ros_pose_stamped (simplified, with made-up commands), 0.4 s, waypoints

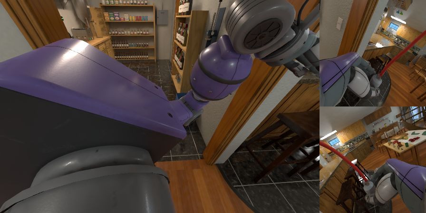R 495 -177 462, 56 66 -50, 76 -65 0, 21, tips 16 27 124, 24 62 125, 6 64 125, -10 43 56. L 496 181 462, 56 -66 -50, -77 -64 -1, 21, tips 15 -28 124, 24 -64 125, 6 -63 125, -10 -43 56. Base. Head 75 40. Camera 105 83 552, 21 74 -64, 96 -27 0
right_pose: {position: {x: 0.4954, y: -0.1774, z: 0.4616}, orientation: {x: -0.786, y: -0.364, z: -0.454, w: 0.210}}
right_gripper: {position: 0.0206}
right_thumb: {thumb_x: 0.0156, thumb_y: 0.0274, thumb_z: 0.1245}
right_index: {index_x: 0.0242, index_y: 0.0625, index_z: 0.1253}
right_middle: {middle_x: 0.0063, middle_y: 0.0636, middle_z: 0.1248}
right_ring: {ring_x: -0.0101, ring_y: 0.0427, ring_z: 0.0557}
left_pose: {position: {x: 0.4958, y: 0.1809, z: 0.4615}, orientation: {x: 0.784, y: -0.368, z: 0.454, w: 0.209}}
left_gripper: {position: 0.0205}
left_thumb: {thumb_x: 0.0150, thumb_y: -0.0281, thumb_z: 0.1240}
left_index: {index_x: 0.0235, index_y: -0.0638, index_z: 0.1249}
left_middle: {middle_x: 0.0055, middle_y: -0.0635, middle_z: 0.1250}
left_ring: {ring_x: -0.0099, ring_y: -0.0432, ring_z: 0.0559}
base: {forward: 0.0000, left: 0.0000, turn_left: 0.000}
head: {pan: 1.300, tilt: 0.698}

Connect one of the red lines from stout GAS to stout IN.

right_pose: {position: {x: 0.4967, y: -0.1784, z: 0.4609}, orientation: {x: -0.786, y: -0.363, z: -0.454, w: 0.210}}
right_gripper: {position: 0.0057}
right_thumb: {thumb_x: 0.0178, thumb_y: 0.0404, thumb_z: 0.1214}
right_index: {index_x: 0.0226, index_y: 0.0547, index_z: 0.1236}
right_middle: {middle_x: 0.0060, middle_y: 0.0594, middle_z: 0.1236}
right_ring: {ring_x: -0.0100, ring_y: 0.0423, ring_z: 0.0559}
left_pose: {position: {x: 0.4969, y: 0.1800, z: 0.4613}, orientation: {x: 0.784, y: -0.368, z: 0.454, w: 0.209}}
left_gripper: {position: 0.0056}
left_thumb: {thumb_x: 0.0155, thumb_y: -0.0421, thumb_z: 0.1200}
left_index: {index_x: 0.0226, index_y: -0.0575, index_z: 0.1231}
left_middle: {middle_x: 0.0053, middle_y: -0.0553, middle_z: 0.1221}
left_ring: {ring_x: -0.0099, ring_y: -0.0433, ring_z: 0.0559}
base: {forward: 0.1234, left: -0.0082, turn_left: -0.183}
